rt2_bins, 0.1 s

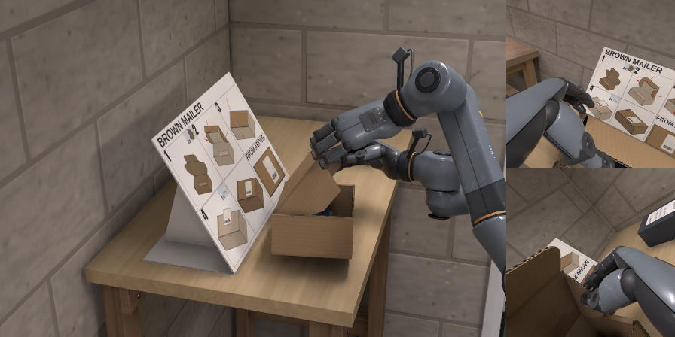R 582 -192 140, 97 21 -12, 21 -98 1, 0, tips 18 40 123, 24 56 126, 6 54 124, -13 52 120. L 583 -12 249, 33 -62 -71, -84 -53 8, 79, tips 18 8 122, 27 -87 125, 6 -88 125, -16 -88 121. Base. Camera 598 1235 773, 10 -90 -42, -99 -10 -2

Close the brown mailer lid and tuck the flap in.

0 128 128 128 128 128 128 255 128 128 128 128 128 128 128 128 128 128 128 128 130 127 128 135 136 117 51 128 126 128 128 128 128 128 128 128 128 128 128 128 128 128
